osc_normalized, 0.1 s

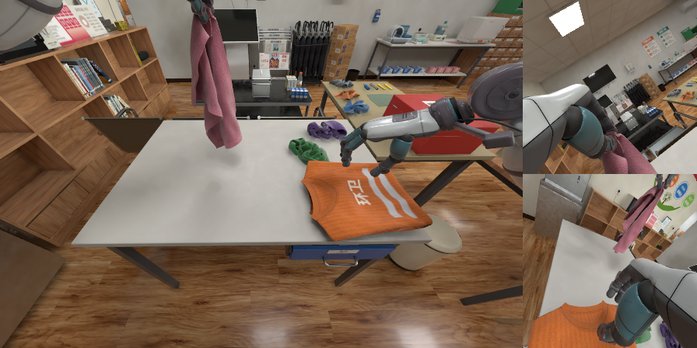R 571 -270 1036, 5 8 -100, 50 86 9, 52, tips 21 22 153, 29 94 154, 6 95 155. L 776 131 1335, 56 -10 -82, -81 14 -57, 1, tips 18 -45 153, 29 -66 156, 6 -67 154. Base. Head 0 46. Camera 228 1 1355, 70 0 -72, 0 -100 0

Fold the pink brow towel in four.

[0.000, 0.000, 0.000, 0.000, 0.000, 0.000, 0.12, 0.000, 0.000, 0.000, 0.000, 0.000, 0.000, 0.000, 0.000, 0.000, 0.000, 0.000, 0.000, 0.000, 0.000, 0.000, 1.00, 0.000, 0.000, 0.000, 0.000, 0.000, 0.000, 0.000, 0.000, 0.000, 0.000, 0.000, 0.000, 0.000, 0.000]
